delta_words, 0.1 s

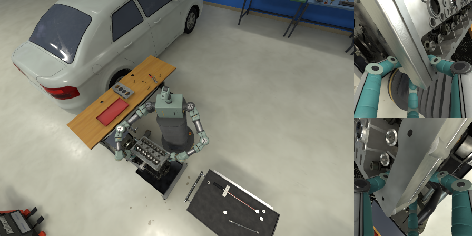R -641 1628 502, 28 85 45, -53 53 -67, 65, tips 0 -43 147, 34 20 147, -34 20 147. L -242 1643 452, -70 66 26, -52 -73 44, 43, tips 0 34 147, 20 -13 147, -27 -15 147. Base. Camera 2515, -7 87 49, 100 9 0

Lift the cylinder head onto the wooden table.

R right 0 close 10t500505500i495497500m505497500 L left 1 away 1 cw 1 close 4t500499500i495504500m500500500 B500500500
